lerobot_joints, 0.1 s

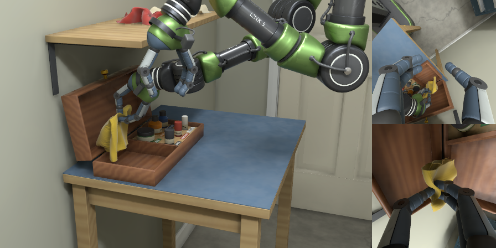R joints -46 28 47 -90 -47 -79, 648 152 153, 64 -3 -77, -77 2 -64, 0, tips 0 -6 142, 12 8 145, -12 7 145. L joints 19 -4 132 -16 -88 -158, 431 371 301, 5 0 -100, 71 71 3, 45, tips 0 31 146, 12 -30 146, -12 -31 146. Torso joints 799. Base. Camera 92 1270 559, 30 -90 -33, -95 -31 0
{"right_j1.pos": -45.8, "right_j2.pos": 27.9, "right_j3.pos": 46.9, "right_j4.pos": -90.0, "right_j5.pos": -46.7, "right_j6.pos": -79.3, "right_grip.pos": 0, "right_thumb_x.pos": 0.0, "right_thumb_y.pos": -6.0, "right_thumb_z.pos": 142.0, "right_index_x.pos": 11.5, "right_index_y.pos": 8.2, "right_index_z.pos": 145.2, "right_middle_x.pos": -11.5, "right_middle_y.pos": 7.4, "right_middle_z.pos": 144.7, "left_j1.pos": 19.0, "left_j2.pos": -4.4, "left_j3.pos": 131.9, "left_j4.pos": -15.7, "left_j5.pos": -88.0, "left_j6.pos": -158.4, "left_grip.pos": 36, "left_thumb_x.pos": 0.0, "left_thumb_y.pos": 31.4, "left_thumb_z.pos": 145.7, "left_index_x.pos": 11.5, "left_index_y.pos": -30.5, "left_index_z.pos": 146.3, "left_middle_x.pos": -11.5, "left_middle_y.pos": -30.8, "left_middle_z.pos": 146.4, "t1.pos": 798.9, "forward.pos": 0.0, "left.pos": 0.0, "turn_left.pos": 0.0}

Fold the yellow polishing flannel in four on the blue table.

{"right_j1.pos": -45.7, "right_j2.pos": 28.1, "right_j3.pos": 46.3, "right_j4.pos": -90.7, "right_j5.pos": -46.9, "right_j6.pos": -78.1, "right_grip.pos": 0, "right_thumb_x.pos": 0.0, "right_thumb_y.pos": 13.4, "right_thumb_z.pos": 130.5, "right_index_x.pos": 11.5, "right_index_y.pos": -9.7, "right_index_z.pos": 136.5, "right_middle_x.pos": -11.5, "right_middle_y.pos": -9.6, "right_middle_z.pos": 136.4, "left_j1.pos": 19.0, "left_j2.pos": -4.4, "left_j3.pos": 132.0, "left_j4.pos": -15.7, "left_j5.pos": -88.0, "left_j6.pos": -158.4, "left_grip.pos": 36, "left_thumb_x.pos": 0.0, "left_thumb_y.pos": 31.1, "left_thumb_z.pos": 145.4, "left_index_x.pos": 11.5, "left_index_y.pos": -30.3, "left_index_z.pos": 146.4, "left_middle_x.pos": -11.5, "left_middle_y.pos": -30.9, "left_middle_z.pos": 146.5, "t1.pos": 798.9, "forward.pos": 0.0, "left.pos": 0.0, "turn_left.pos": 0.0}
